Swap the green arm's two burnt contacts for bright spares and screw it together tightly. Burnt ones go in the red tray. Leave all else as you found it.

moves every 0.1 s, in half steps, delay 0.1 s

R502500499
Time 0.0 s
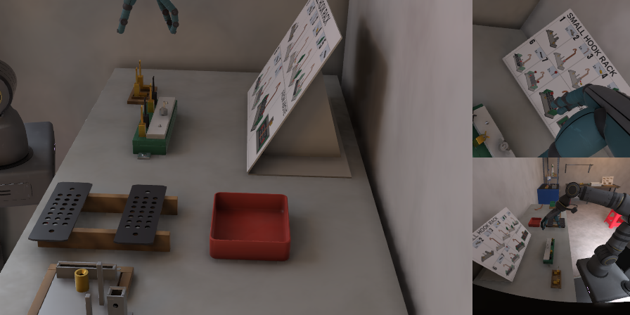C525 R457591590500600500598500522081t513490603i518589604m503590605e360566600

B499496500
B495487500
B490475500
B485463500
B481454500
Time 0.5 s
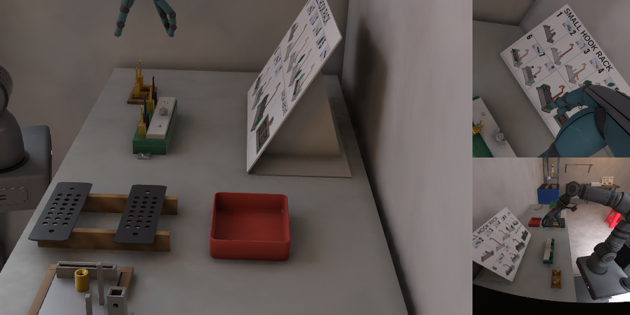C525 R456591583500600500598500522081t513490603i518589604m503590605e359566595

B479447501
B478443501
B477442500
B478445500
B480451501
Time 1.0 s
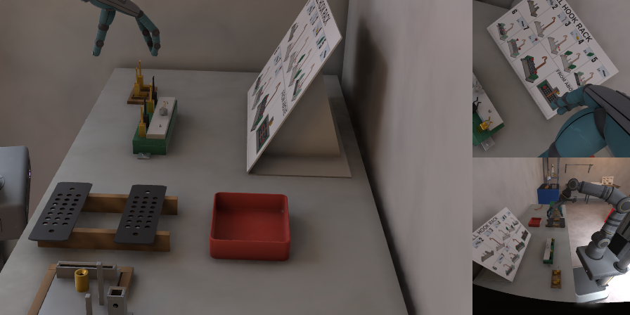C525 R451592551500600500598500522081t513490603i518589604m503590605e354566564

B484459501
B488470500
B493482500
hold
hold
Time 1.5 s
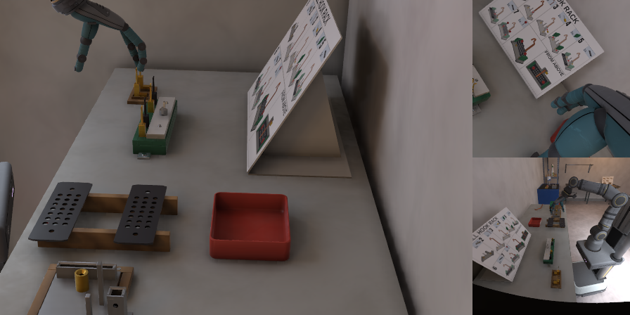C525 R448591533500600500598500522081t513490603i518589604m503590605e351566543

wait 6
Ri501500500
Rm501500500
Ri502500500m502500500
hold
hold
hold
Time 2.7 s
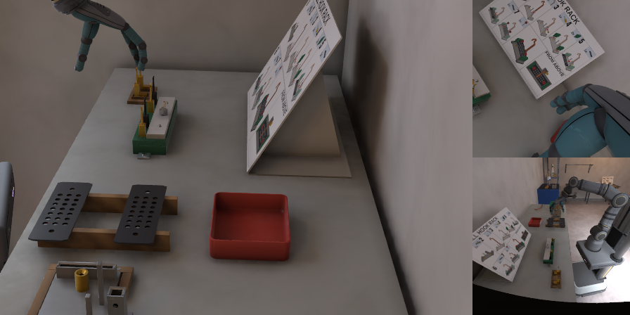C525 R448591534500600500598500522081t513490603i520589604m505590605e351566543

hold
R504506513500502500500t500501500i500497501m500499500
R509512531500504500500t500506501i500491501m500493500
R516526560500508500500t500511501i500486501m500488500
R522536587500512500500t500515501i500488500m500488500
R527548609500514500500t500513500i500490500m500488500
R528552621500514500500t500511500i500496500m500488500
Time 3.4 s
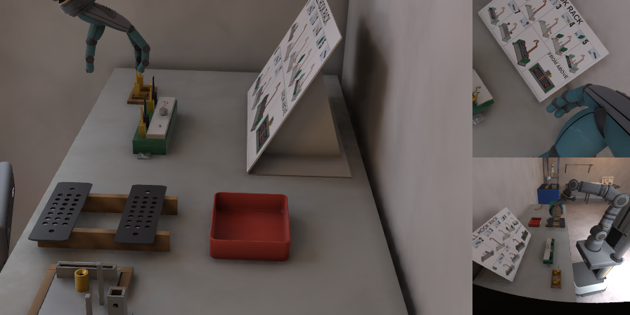C525 R451596543500600500598500518062t513502605i520575605m505578605e350566545

R530554627500516500500t500505500i500495500m500495500
R531556629502516499500t500504500i500496500m500495500
R531556631502516499500t500506500i500498500m500498500
R531556629502516499500t501518497i500493499m500492498
R530554627502516499500t500503500i500498500m500498500
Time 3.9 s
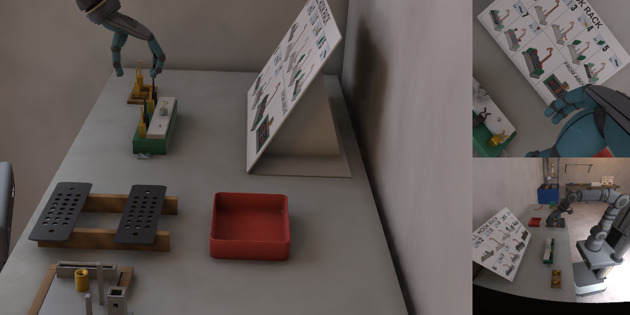C525 R456606568500600500600500507044t513512605i520569606m505569605e355565548

R528550619502514499500t500496500i500499500
R523540597502512499500i500502500m500503501
R518530572
R511518543t500498500
R504510522500502500500
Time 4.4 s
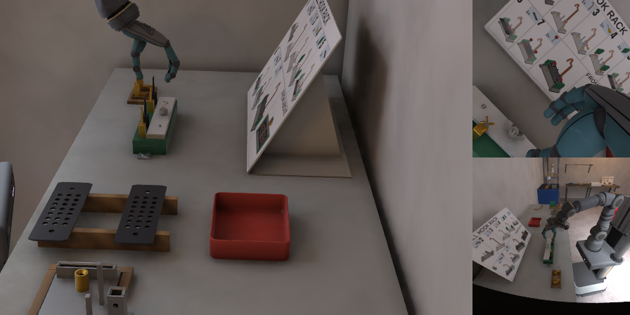C525 R461615588500600500600500498043t513511604i520567605m505567605e365564552

R502502508
hold
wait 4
R503500497
hold
hold
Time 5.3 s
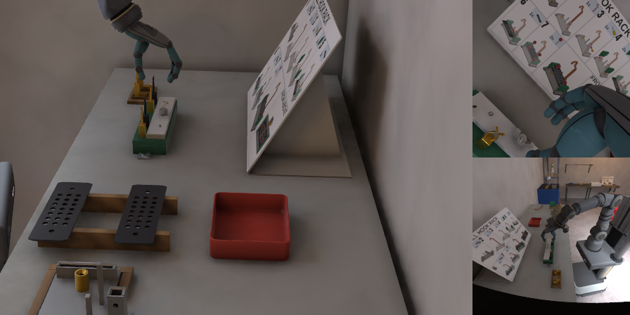C525 R462616590500600500600500498044t513511604i520567605m505568605e366564552

hold
hold
R490510495500502492500
R479522492500502485500
R465538488501502475500
R456548486500502471500
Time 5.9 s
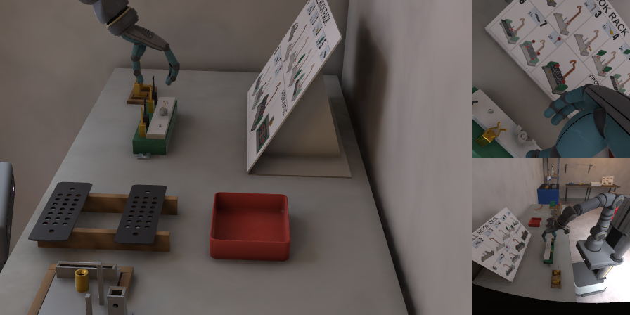C525 R459618589506600500600494497044t513511604i520567605m505568605e361564551

R459558487500500471500
R465560490499500477500
R479558494500500485500
R490548495
R500534487
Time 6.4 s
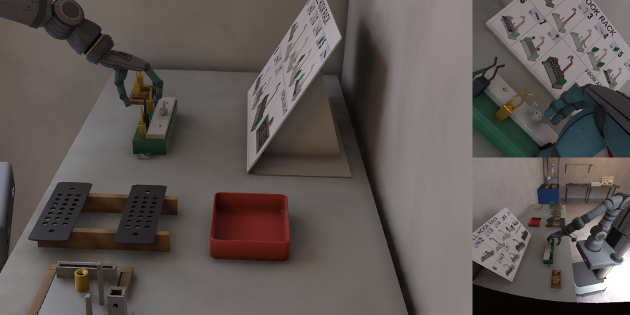C525 R454629587521598499598479496044t513511604i520567605m505568605e352565551

R508520477
R521510473
R534502475
R544500493
R546500513
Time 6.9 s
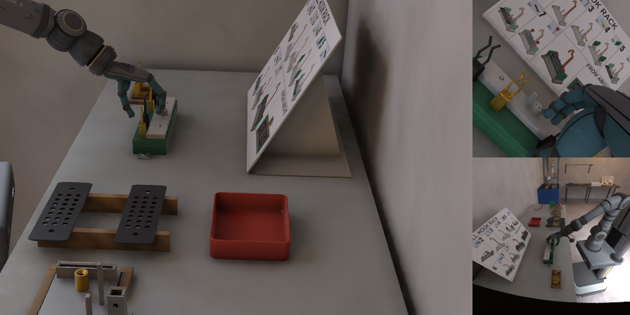C525 R457632584521598499598479496042t513511604i520565605m505568605e355565552

R538500537i500504501
R527500555
R507500565i501506501
R490498564i502504500
R471498549
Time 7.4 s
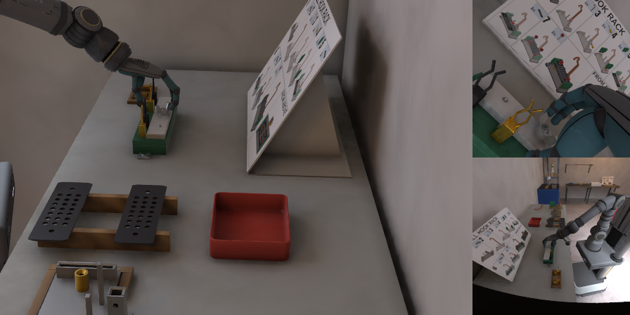C525 R461632593521598499598479496045t513511604i520570606m505568605e363564553

R459500525i501499500
R454500501i500498500
R457500475m501496499
R469498453
R483498438m500494499
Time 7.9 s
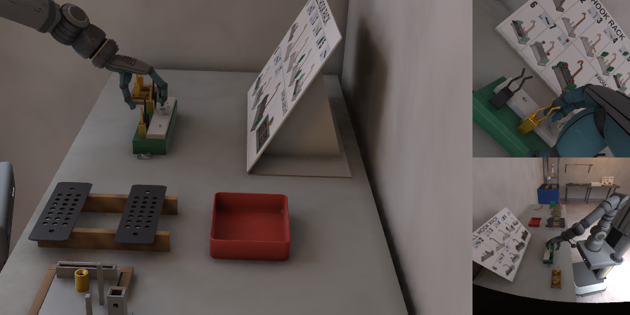C525 R454632593521598499598479497046t513511604i521568606m506571605e355565552

R503498434m499494499
R521500439
R537502457
R546500480m499501500
R548498506i499502500m500502501
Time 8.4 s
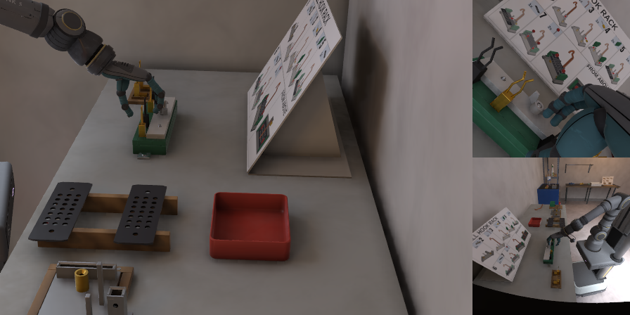C525 R457632584521598499598479496041t513511604i521565605m505565604e354565551

R543500531m500503501
R528500552i499505500
R513500565i500506500m500501500
R492498563i501505500
R474498554
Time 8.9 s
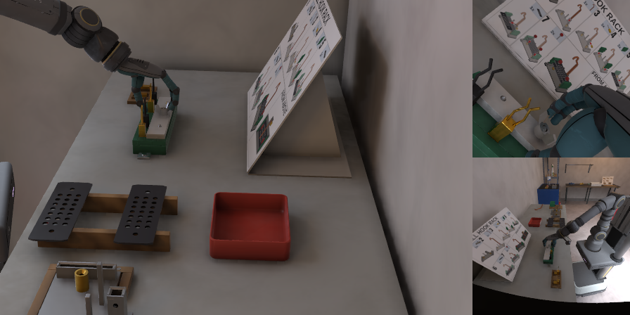C525 R462632592521598499598479496045t513511604i519570605m505568605e363564553

R461498531i501499500
R455500509i501498500
R457500482i500498500
R464500459m500496499
R480500441m500495499
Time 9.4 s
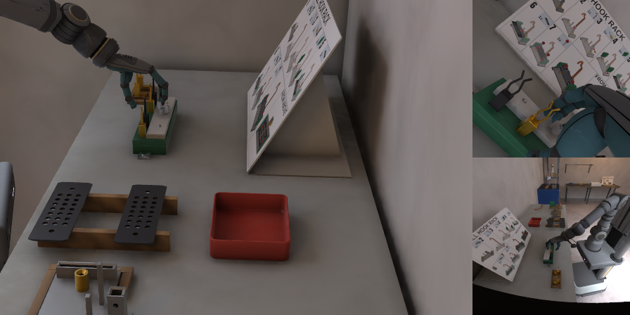C525 R454631594521598499598479496046t513511604i520568605m506571606e356565552

R497500434m499494499
R517500438m499495500
R535500450
R545500476
R550498500m500502500
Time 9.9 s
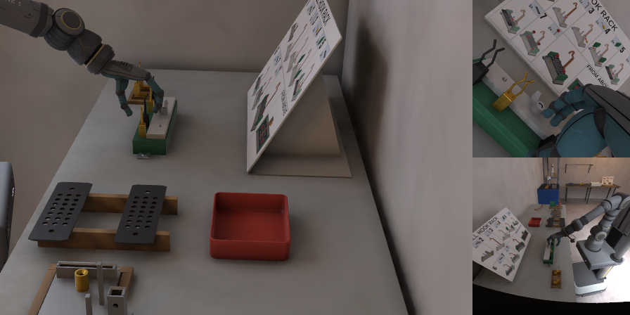C525 R456631584521598499598479496041t513511604i520565605m505565605e354565551

R544500527m500503500
R535500546i500504500
R516500560i501505500
R499498565i501505500
R478498557i502503500
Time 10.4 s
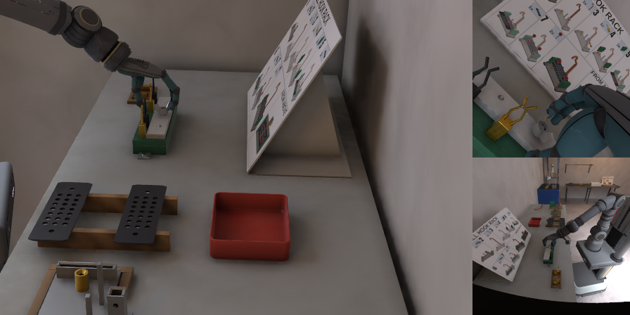C525 R462631590521598499598479496044t513511604i519568605m505568605e362564552

R464498538
R456500513i500499500
R455500489i499498500
R462500463m500496500
R475500445m500495500
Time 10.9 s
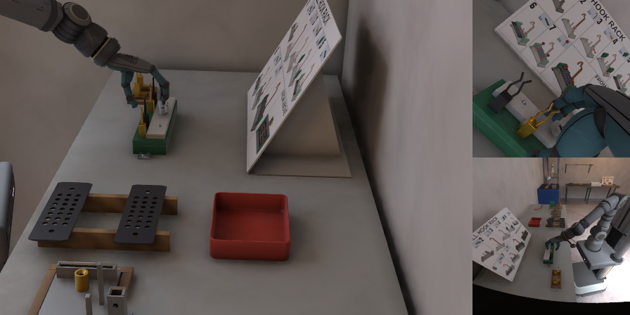C525 R454631594522598499598478496046t513511604i520568605m506571606e357565552

R493500435m500494499
R511500434m499494499
R530500447
R542500466
R549498496i500501500m500502500
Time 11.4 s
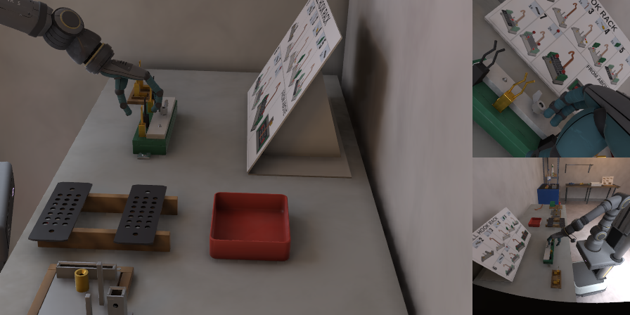C525 R456631584521598499598479496041t513511604i520565605m505564605e353565551

R548500519m500503500
R536500543i500504500
R522500558
R501500565i501505500
R483498562
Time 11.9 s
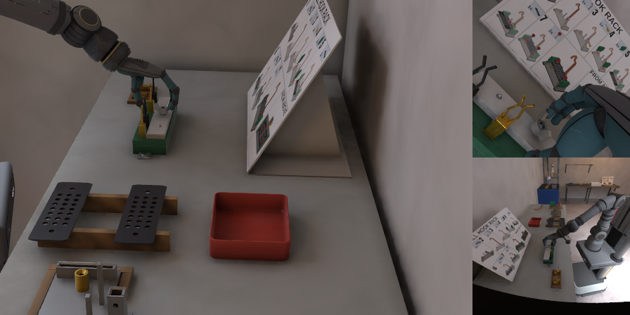C525 R462631591521598499598479496045t513511604i519569605m505567605e362564552

R467498543i502501500
R458498521i501499500
R454500493i500498500m500498500
R459500468
R472498448m500495500
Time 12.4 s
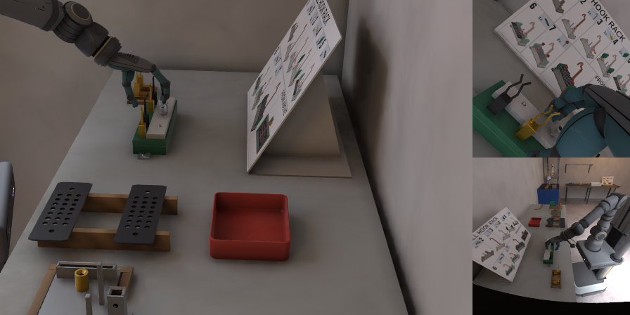C525 R455631595521598499598479496046t513511604i521568605m505571605e360564552

R487498437
R508500435m500494500
R526500442m499497500
R541502463
R548500487m499501500
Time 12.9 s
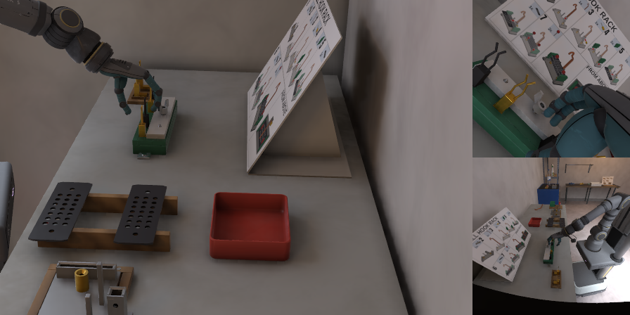C525 R456631584521598499598479496042t513511604i520566605m506565605e353565550

R546500515m500502500
R539498538
R523498554m500502500
R505498559
R490498551
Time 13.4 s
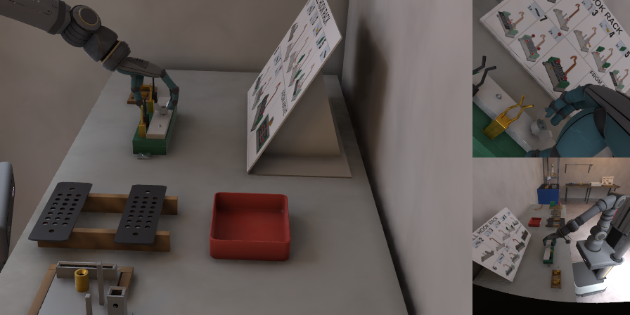C525 R462631590521598499598479496044t513511604i520567605m505567605e362564552

R482500537
R485500521
hold
hold
hold
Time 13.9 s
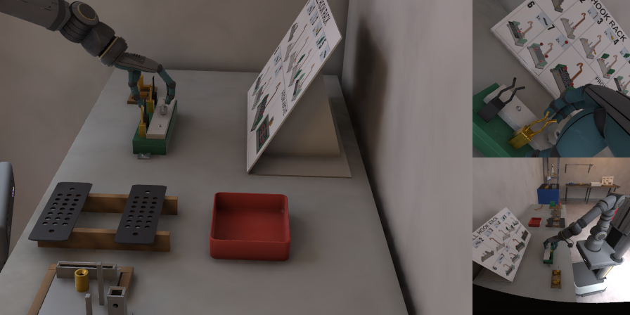C525 R459631595521598499598479496044t513511604i520567605m505568605e362564553

hold
hold
R509498495500500508500t500505500i500495500m500495500
R517498493501500516500
R526498490502500527500t500505500m500495500
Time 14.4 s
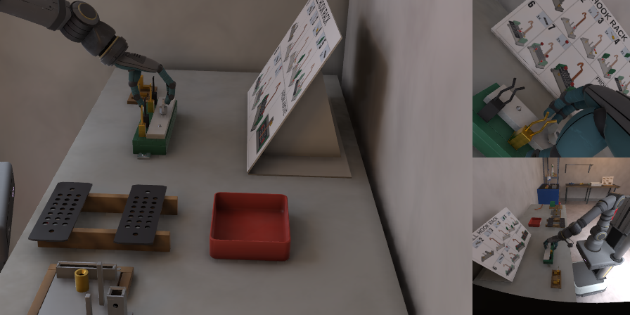C525 R460631595518598499598482496038t513514604i520564605m505564605e364564553

R530498489501500531500t500504500i500496500m500495500
R528500483502500529500t500501500i500499500m500499500
R523504478502498520500t501511498i499495499m500495498
R513506475502500512500t500501500i500499500m500499500
R507506475t500508499i500497500m500496499
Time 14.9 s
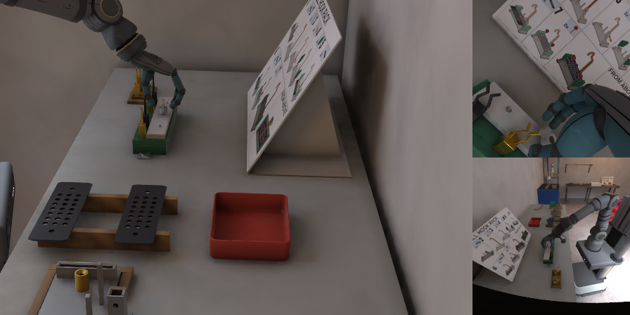C525 R464631592502600500600498496025t514522604i520559604m505559604e371565553

Rt501518494i499491498m500490497
R503502489t500502500i500499500m500499500
Rt499494502i500502501m500503502
Rt499488503m500507503
Rm500504501
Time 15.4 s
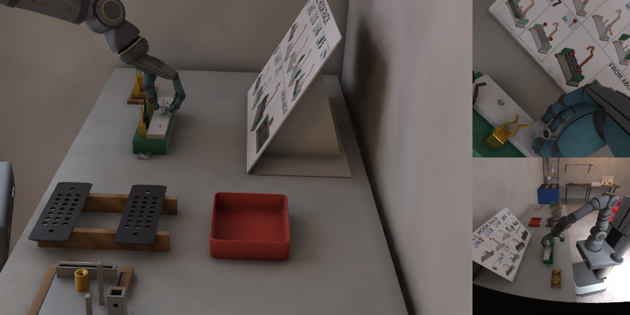C525 R465632589501600500600499496024t513522604i520559605m505558605e371565553

Rt500497500
Rt500506500i500497500m500496500
Ri500495500m500495500
Ri500494500m500495500
Rt500505500i500494500m500494500
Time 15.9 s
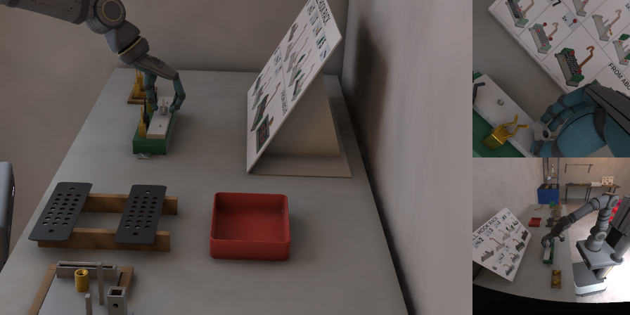C525 R465632589501600500600499496019t513524605i520555606m505556605e371565553

Rt500505500i500494500m500495500
Rt500505500i500494500m500495500
Rt500501500i500494500m500494500
Ri500494499m500499499
Rt500506498i500498499m500498498
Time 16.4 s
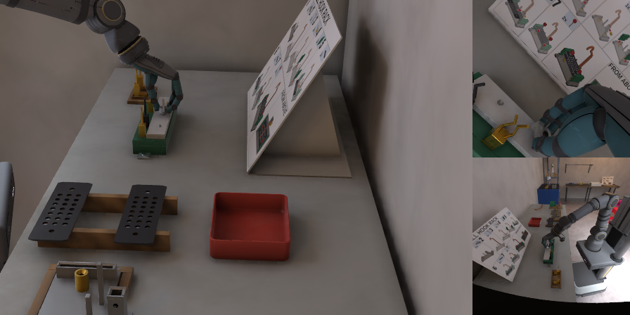C525 R465632590501600500600499496011t513526605i520549606m505550606e371565553

Rt501511497i499498499m500497498
hold
R500494500i499497499
R501486498t500508498
R501464496m500495498
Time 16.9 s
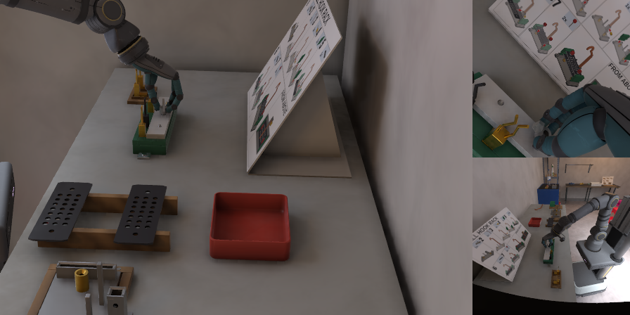C525 R465631590501600500600499496009t513528605i520549606m505551606e371565553

R501444489
R501434468
R501436441
R501454412
R500474389499498502500
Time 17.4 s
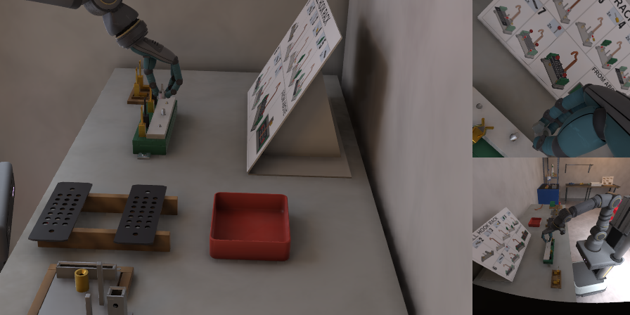C525 R465620582501600500600499496009t513528605i520549606m506551606e366564551

R501498379
R500518377
R501544385
R501566393
R500582404
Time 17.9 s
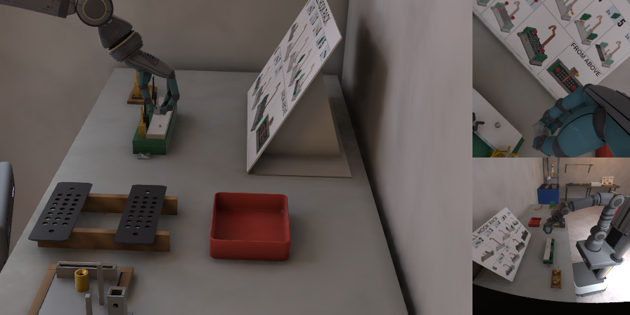C525 R465624559500600500600500497009t513528605i520549606m506551606e362564549

R500590416
R500588437
R500580458
R499558477
R501538489t502508497
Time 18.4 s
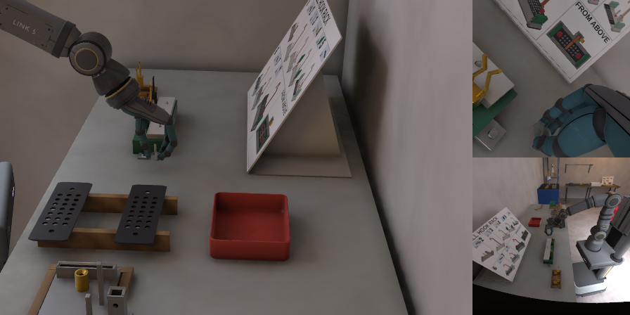C525 R465641547500600500600500497009t513528605i520549606m506551606e366564548

hold
hold
hold
hold
hold
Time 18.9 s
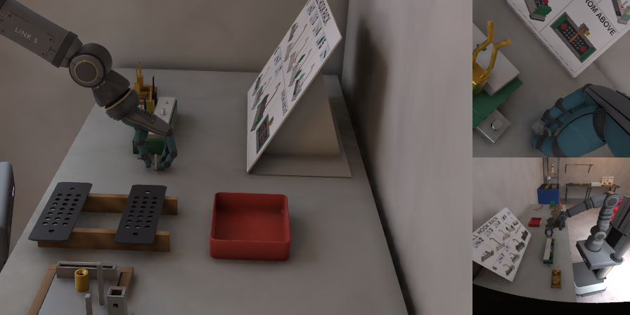C525 R465643547500600500600500497009t514528604i520549606m506551605e367564548

hold
R500500500
Rt500508498
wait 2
Rt500504499i500498499m500498499
Rt501500500i500501500m500499500
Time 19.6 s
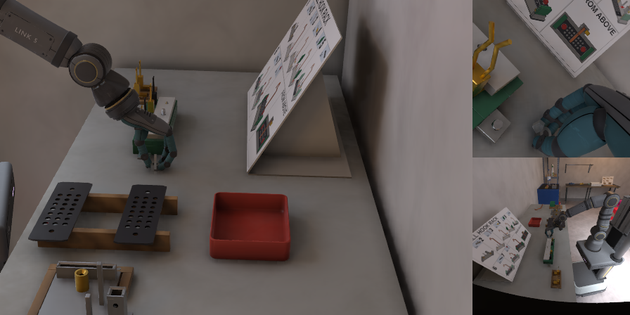C525 R465643547500600500600500497009t514528604i520549606m506551605e367564548

Rt500499500m500501500
Rt500499500i500502500m500502500
Rt500498500i500502500m500503500
Rt500497500i500503500m500503500
Rt500492500i500510500m500508500
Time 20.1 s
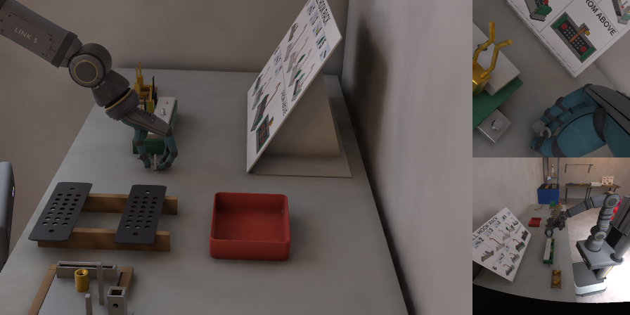C525 R464643547500600500600500497015t514525605i520551606m506554606e367564548

Rt499487500i500515500m500512500
Rt499488500i500514500m500512500
hold
hold
hold
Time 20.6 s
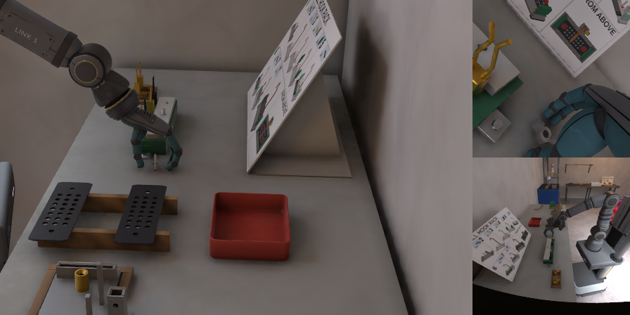C525 R464643547500600500600500497043t513512605i520567606m506567606e367564548

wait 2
R500492500
R500478500
R502454506
R503424516
R500402535
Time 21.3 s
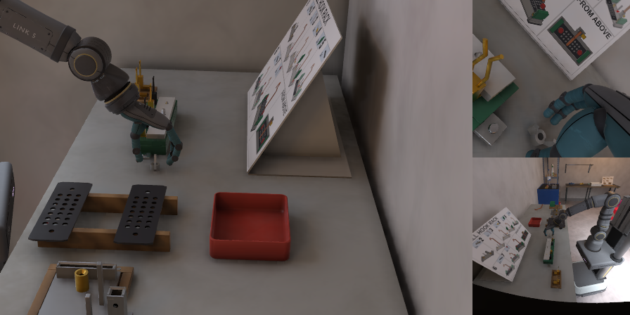C525 R465637548500600500600500497043t513511605i520567606m506567606e365564548

R499392559
R498394578
R499404594
R499422607
R499446620
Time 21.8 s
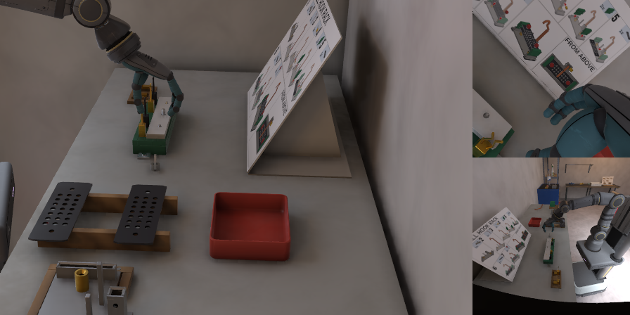C525 R464619561500600500600500497043t513511605i520567606m506567606e361564549

R498476626
R499504628
R499536613
R499568588
R498592557
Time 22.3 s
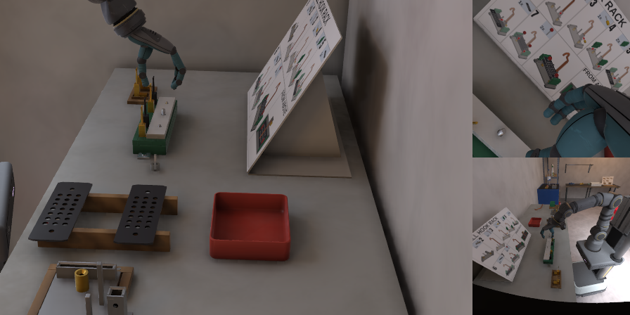C525 R464619586500600499600500496043t513511605i520567606m506567606e367564552

R499600530
R500588513
R499562504
R500538500
hold
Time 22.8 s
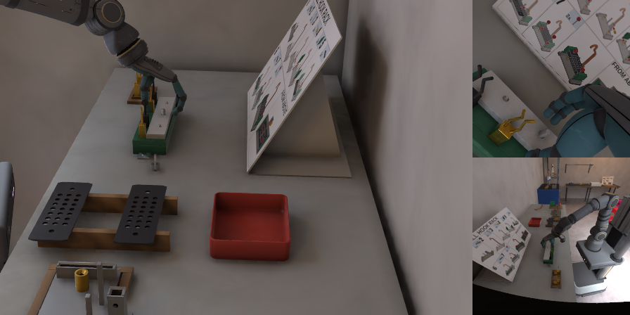C525 R464634590500600500600500497043t513511605i520567606m506567606e371565553

hold
hold
hold
Rt500504500i500497500m499497500
Rt500506500i500494500m499494500
hold
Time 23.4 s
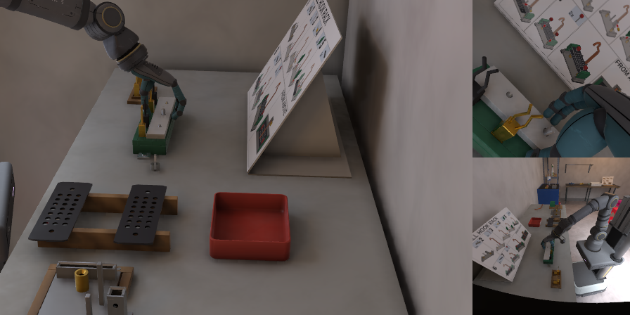C525 R464635590500600500600500497038t513514605i520565606m505565606e371565553

Rt500505500i500494500m500494500
Rt500505500i500493500m500494500
Rt500503499i500497499m500498499
Rt501511497i499494498m500495497
Rt501519495i498491497m500491496
Rt501521495i498490498m500490497
R500494500i499489498
R500488500t502520495
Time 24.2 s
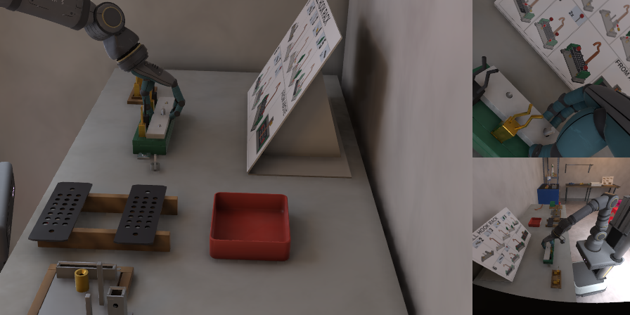C525 R464635590500600500600500497030t513518604i520561605m505561605e371565553

R502476499
R502462499
R501438498
R499416498
R494400500
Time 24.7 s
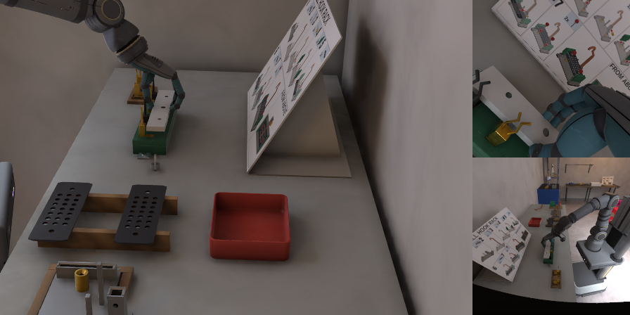C525 R464630590500600500600500497030t513518604i520560606m506561605e370565553

R482396503
R455414509
R429442515
R410486521
R404526521
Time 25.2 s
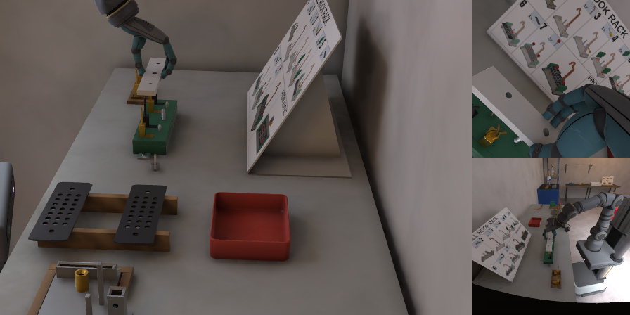C525 R456612591500600500600500497030t513518604i520560606m506561605e360564551

R412564520
R427590516500500500500
R448612509
R470620505
R486614502
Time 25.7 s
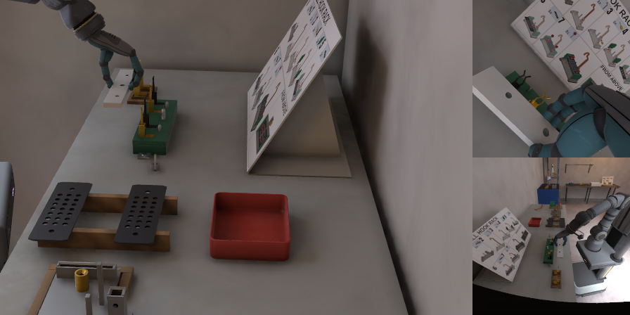C525 R441627595500600500600500497030t513518604i520560606m506561605e351565550

R494598500
R498570499
R499542498
R500520500
hold
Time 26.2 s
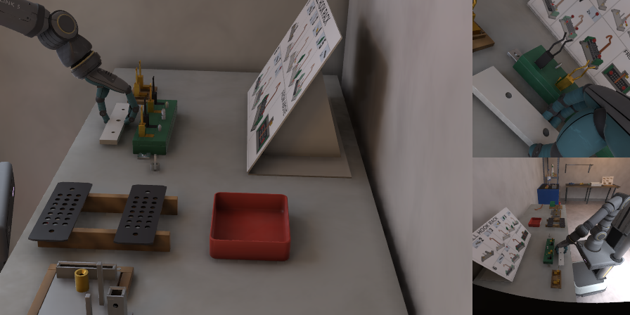C525 R440642595500600500600500497030t513518604i520560606m506561605e354565552

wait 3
Rt501510498i499494499m500495499
Rt500501500i500499500m500499500
Rt500499500i500501500m500501500
Rt500499500i500502500m500502500
Rt500499500i500503500m500503500
Rt500498500i500503500m500503500
Rt500495500i500504500m500504500
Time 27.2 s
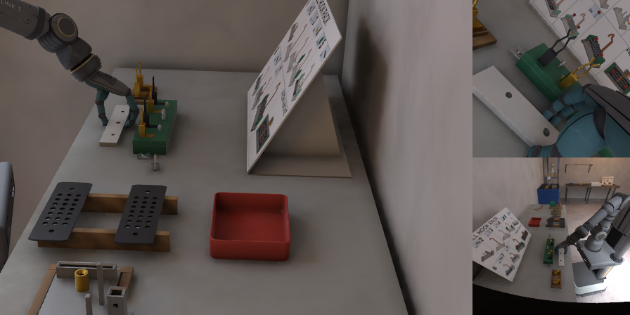C525 R440643595500600500600500497035t513516605i520563606m506563606e354565552

Rt500496500
Rt500498500m500501500
hold
R502492499
R502480499
R504456501502502499500
